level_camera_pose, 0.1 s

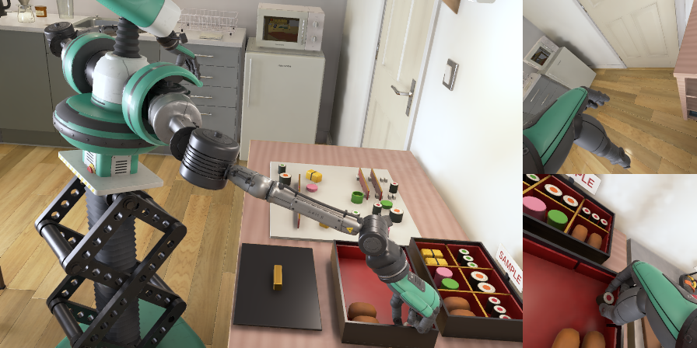R 332 653 728, -1 100 2, 96 2 -27, 9, tips 15 29 125, 15 62 126, 6 44 68, -10 41 61, -22 40 55. L -245 478 1786, 0 100 1, -66 0 -75, 96, tips 15 12 123, 21 -106 124, 4 -106 125, -13 -107 122, -28 -104 102. Base. Camera 689, 3 43 90, 100 -7 0
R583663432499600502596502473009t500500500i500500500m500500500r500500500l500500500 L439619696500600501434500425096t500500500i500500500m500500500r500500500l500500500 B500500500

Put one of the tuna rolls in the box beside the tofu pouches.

R583663432499600502596502472000t500505499i500495499m500500501l501500501
